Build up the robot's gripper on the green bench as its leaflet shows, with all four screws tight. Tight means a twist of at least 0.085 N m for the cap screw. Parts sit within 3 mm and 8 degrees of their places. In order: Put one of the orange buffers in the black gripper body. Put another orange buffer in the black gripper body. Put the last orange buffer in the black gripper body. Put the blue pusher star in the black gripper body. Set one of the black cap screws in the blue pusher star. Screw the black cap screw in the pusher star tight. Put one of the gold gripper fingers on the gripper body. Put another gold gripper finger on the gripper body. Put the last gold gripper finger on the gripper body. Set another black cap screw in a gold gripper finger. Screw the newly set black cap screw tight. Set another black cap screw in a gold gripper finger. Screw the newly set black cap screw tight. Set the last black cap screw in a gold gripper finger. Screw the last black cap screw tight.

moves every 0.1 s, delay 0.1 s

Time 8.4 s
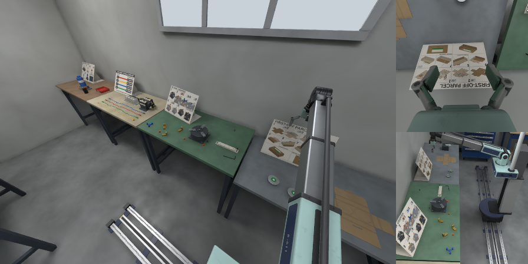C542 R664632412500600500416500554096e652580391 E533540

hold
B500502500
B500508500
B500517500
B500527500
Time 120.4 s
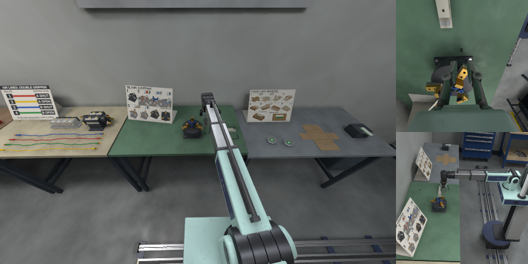C547 R514678435500600500503500400022e518622410 E499547

R500527501
R500526500
R500526500
R500525500
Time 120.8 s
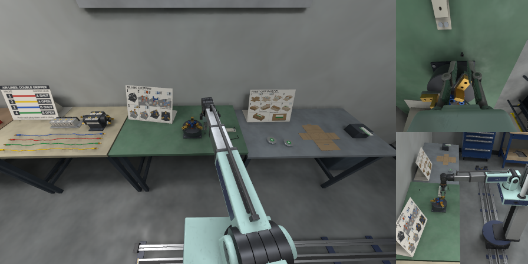C547 R514687435500600500503500400022e518630411 E499547

R500523500
R500519500
R500514500
R500511500
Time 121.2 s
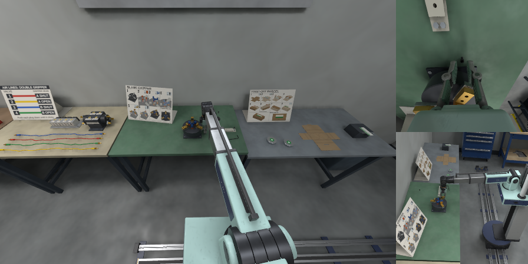C547 R514694435500600500503500400022e518635411 E499547

R500510500
R500511500
R500510500
R500507500
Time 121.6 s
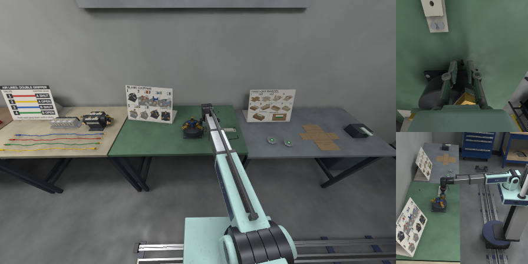C547 R514698435500600500503500400022e518638411 E499547

hold
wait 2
R500500500500500500485
hold
hold
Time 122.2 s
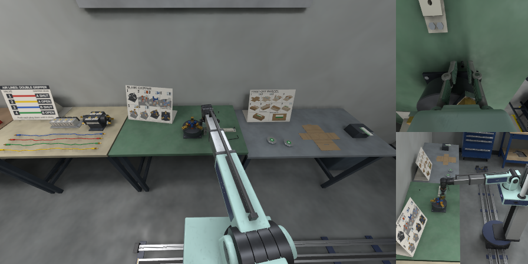C547 R514699435500600500503500400021e518640411 E499547

hold
hold
hold
R500500500500500500497
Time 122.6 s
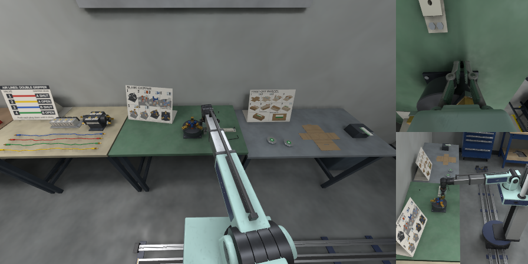C547 R514699435500600500503500400008e518640411 E499547

hold
hold
R500493500
R500486500
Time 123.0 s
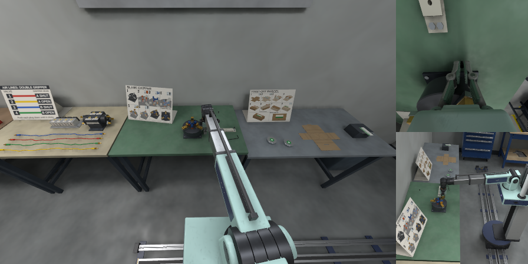C547 R514698435500600500503500400008e518639411 E499547

R500480500
R500478500
R500475500
R500470500
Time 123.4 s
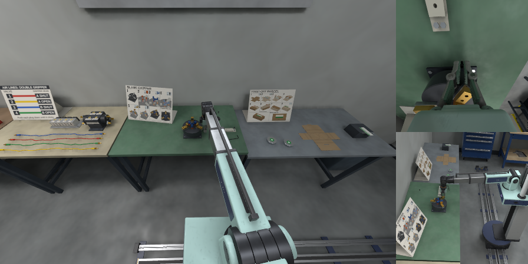C547 R514692435500600500503500400008e518635411 E499547

R500457500
R498448502500498500500
R489445511500485500500
R479451522500469500500
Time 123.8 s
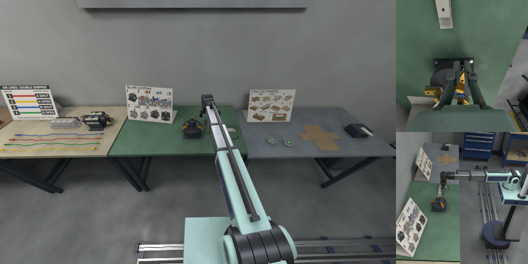C547 R513676435500600500503500400008e517622410 E499547

R471464530500454500500
R468476533500445500500
R468485533500440500500
R468491533500439500500
